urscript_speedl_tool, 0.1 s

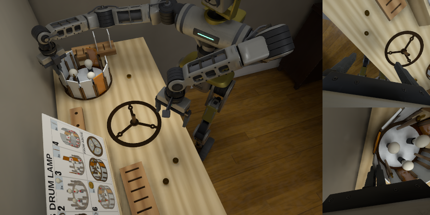R -465 795 769, 0 100 0, 65 0 76, 5. L 66 722 475, 0 100 0, -84 0 55, 110. Base. Camera 969, 3 81 58, 100 -4 0

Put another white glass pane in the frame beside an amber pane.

speedl(in_tool([0.001, -0.001, 0.111, 0.00, 0.00, 0.00]), a=5) # right
rq_move(255) # right
speedl(in_tool([0.000, 0.000, 0.000, 0.00, 0.00, 0.00]), a=5) # left
rq_move(0) # left
set_base([0.000, 0.000, 0.00])
